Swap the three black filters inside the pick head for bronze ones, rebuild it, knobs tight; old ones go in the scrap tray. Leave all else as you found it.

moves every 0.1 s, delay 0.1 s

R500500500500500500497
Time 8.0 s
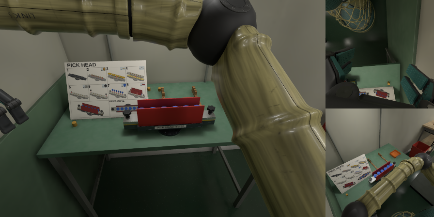C538 R406563318500600499404500528112e525517328 E517537

R505496500500502500500e505491496
R512490501500505500491e514477490
R524491503500510500500e526475490
R536498505500516500491
R546503507500520500500
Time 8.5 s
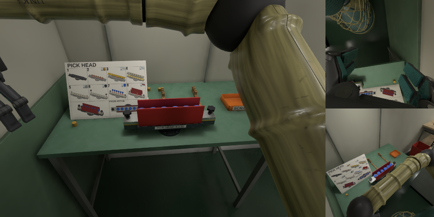C537 R416560319500600500410500543094e536509325 E517537

R553504508500523500491
R556504507500525500500
R557505508500525500491
R557505508500525500500
R557505508499525500492
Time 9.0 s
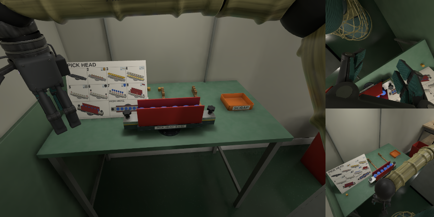C538 R446563323499600500439499579076e567503321 E517537

R557505508499525500500
R556505508500525499491e552490479
R556505508500525499500e550490476
R556505508500525499492
R557505509500525499500
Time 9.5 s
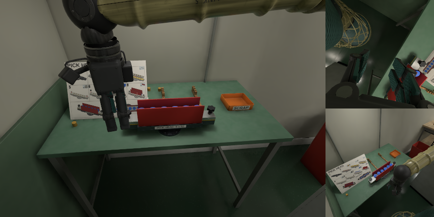C538 R478567328499600500483500599049e597499310 E517537

R557505508500525500491
R556505508500525500500
R556505508500525499494
R552505508499523499500
R546504507500520499500
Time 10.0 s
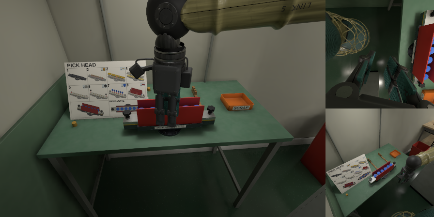C538 R509570333499600500530500595034e623500294 E517537

R535506505500516499500
R521510503500510499500
R509510502500505499500
R503505501500501499497
R500500500500500500497
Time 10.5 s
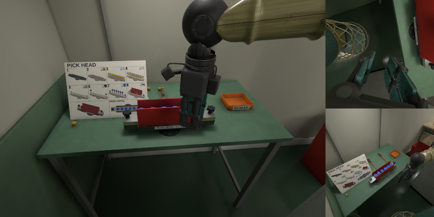C538 R520574334500600500546500589031e630501288 E517537

hold
hold
hold
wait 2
R500498500
R500494500e500494500
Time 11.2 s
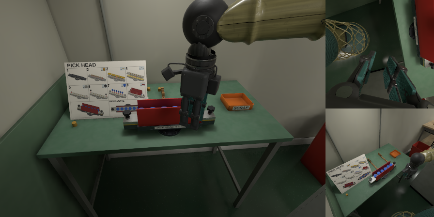C538 R520573334500600500546500589031e630501288 E517537

R500488500e500488501
R499482500e499482501
R499478500e499479500
R500473500e499477498
R500475500e500478499
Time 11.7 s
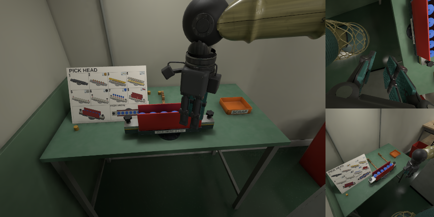C538 R520572334500600500546500589031e630501287 E517537

R500478500e500479500
R499480500e499479501
R499480500e499479501
R500480500e500479500
R500480500e500479500
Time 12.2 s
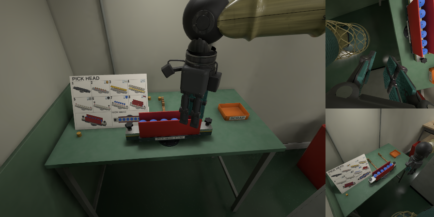C538 R520572334500600500546500589031e630501288 E517537

R500478500e500479500
R499479500e500479500
R499480499e500480500
R500480499e500480500
R500479500e500480500
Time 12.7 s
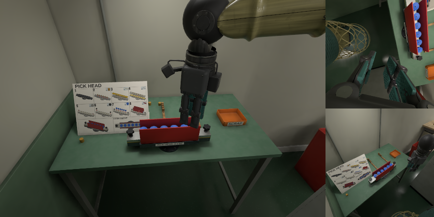C538 R520572334500600500546500589031e630501287 E517537

R500480500e499480501
R499483500e500480502
R499489500e500484502
R500495500e500492501
Re500499500
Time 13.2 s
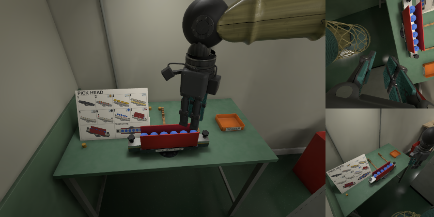C538 R520574334500600500546500589031e631502288 E517537

hold
hold
R499499500
hold
B503500505
B509500517
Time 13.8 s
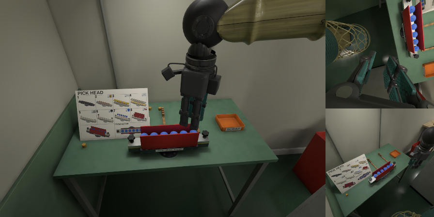C537 R520574334500600500546500589031e630502289 E517537

B515500531
R498501504 B522501543
B528501554
B532502561
B535502569
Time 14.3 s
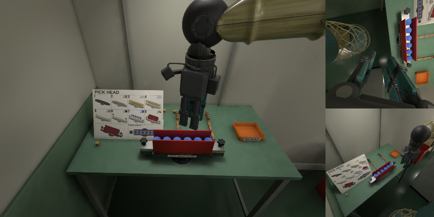C538 R520574334499600500546500589031e629502294 E517537

B537502571
R498500501 B538503572
B537503571
B534502564
B530502556
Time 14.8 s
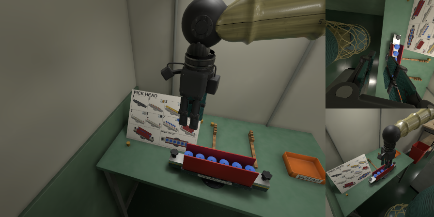C538 R520574334500600500546501589031e629501292 E517537

B525501548
R500499498 B519501535
B512501523
B505500510
R501499497
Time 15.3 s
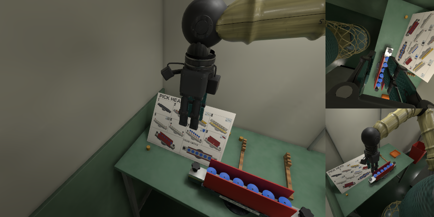C538 R520574334500600499546501589031e630501288 E517537

hold
hold
hold
hold
hold
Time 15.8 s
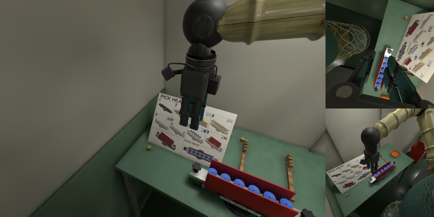C538 R520574334500600500546501589031e630502288 E517537

hold
hold
hold
E492502
E468506
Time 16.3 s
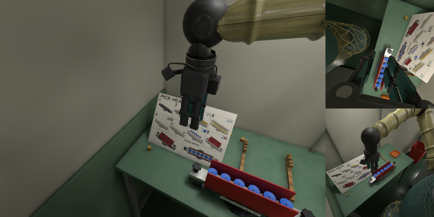C538 R520574334500600500546500589031e630502288 E517537

E435512
E405518
E388521
E390520
E410516
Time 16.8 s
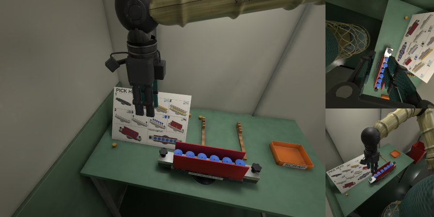C542 R475572334500600500506500600031e595500337 E493541

E444510
hold
hold
hold
hold
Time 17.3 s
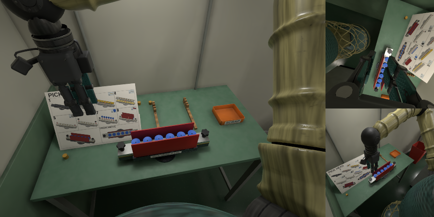C545 R450571324500600500481500598031e565499357 E478544

hold
hold
R505498504
R510498510
R517507516
R522518520
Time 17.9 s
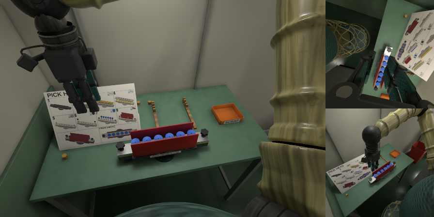C545 R454572328500600499481500598031e570501358 E478544

R527526526
R530531529
R532532530
R532531531
R532531530501501499500
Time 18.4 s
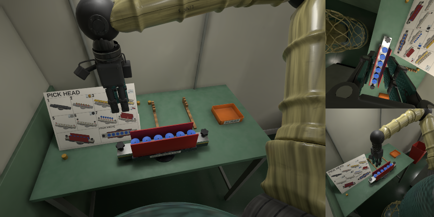C545 R471588344499600499481501598031e589515362 E478544

R532532530e534529503
R532532530
R532531531
R532531530
R531531529
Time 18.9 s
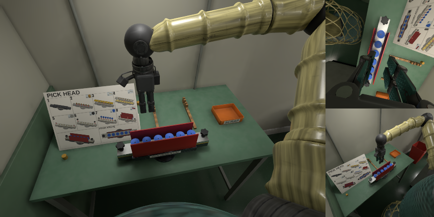C545 R489606361500600499481501598031e607531362 E478544

R527531526
R521530521
R512526512
R504521504
R500512501
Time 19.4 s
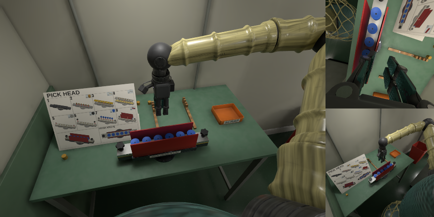C545 R498622370500600499481500598031e616540361 E478544

hold
hold
hold
hold
hold
R499499499
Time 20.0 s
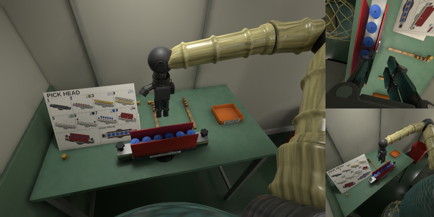C545 R498623371500600500481500598031e616540361 E478544

R499499499
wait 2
R500513496e499508503
R500526493e497514506
R501532492500499500500
R501533492
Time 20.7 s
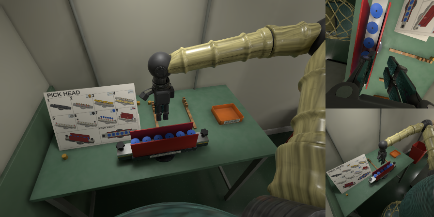C545 R498630369500600500481500598031e615545363 E478544

R501532493500499500500
R501530495
R500525497
R500519499
R500510500500500500500
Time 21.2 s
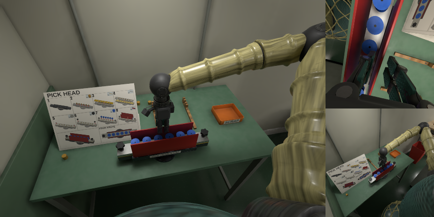C545 R499646366500600500480500598031e613550366 E478544

R500504499
hold
hold
R499500500500500500469
hold
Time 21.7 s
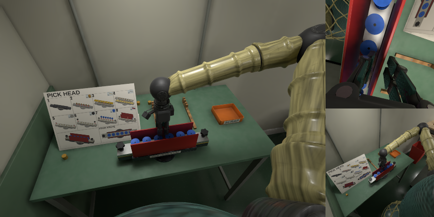C545 R499648366500600499480501598031e612550366 E478544

hold
hold
hold
hold
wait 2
R501485501
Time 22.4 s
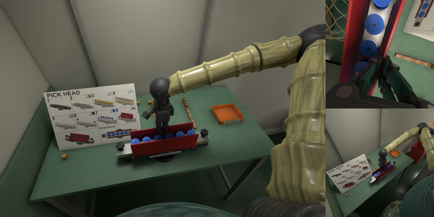C545 R499649366500600499480501598005e612550366 E478544

R502472504e509493493
R508474513
R515484525
R520493534
R523498539
